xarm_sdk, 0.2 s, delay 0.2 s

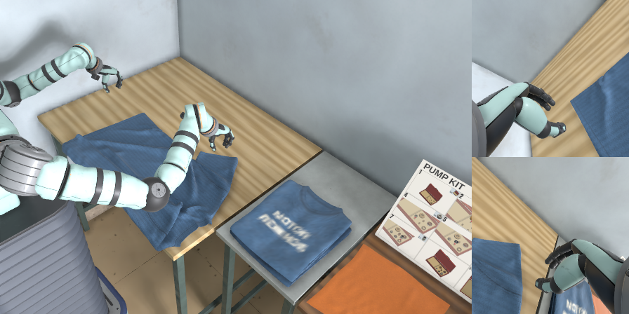R 624 -261 202, 0 0 -100, 99 -17 0, 30, tips 13 18 105, 17 60 105, 4 60 105. L 545 268 192, -1 1 -100, -100 -5 1, 35, tips 13 -15 104, 18 -64 106, 3 -63 106. Base. Camera -109 -1027 1174, 52 49 -69, 72 -70 5
right.set_servo_cartesian([623.5, -261.3, 201.9, -179.9, -0.1, 80.3])
right.set_gripper_position(315)
right.move_thumb(12.8, 17.7, 104.7)
right.move_index(17.4, 60.0, 105.3)
right.move_middle(3.6, 60.3, 105.0)
left.set_servo_cartesian([544.7, 268.5, 191.6, 179.7, 0.3, -87.3])
left.set_gripper_position(373)
left.move_thumb(12.6, -15.5, 104.4)
left.move_index(17.6, -63.6, 105.6)
left.move_middle(3.4, -63.4, 105.5)
base.move(0.0, 0.0, 0.0)

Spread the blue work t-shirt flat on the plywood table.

right.set_servo_cartesian([622.9, -261.5, 202.1, -179.9, -0.1, 80.3])
right.set_gripper_position(316)
right.move_thumb(12.5, 17.2, 104.7)
right.move_index(17.4, 60.2, 105.3)
right.move_middle(3.6, 60.8, 105.2)
left.set_servo_cartesian([543.9, 268.5, 191.9, 179.8, 0.3, -87.3])
left.move_thumb(12.7, -15.8, 104.4)
left.move_middle(3.5, -62.9, 105.5)
base.move(80.7, 0.0, 0.0)
